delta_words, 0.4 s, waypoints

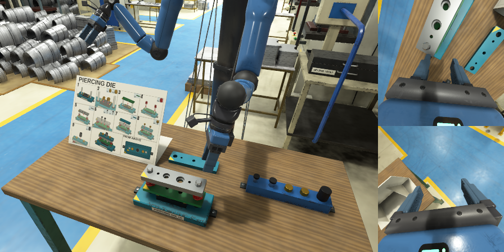R -506 297 1161, -58 69 -43, -60 0 80, 94. L 70 485 500, -22 97 -14, 0 15 99, 49. Base. Camera 650, 1 57 82, 100 -3 0

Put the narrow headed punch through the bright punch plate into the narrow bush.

R left 1 L right 123 down 9 away 30 tipnear 2 ccw 19 tipleft 20 close 7 B500500500
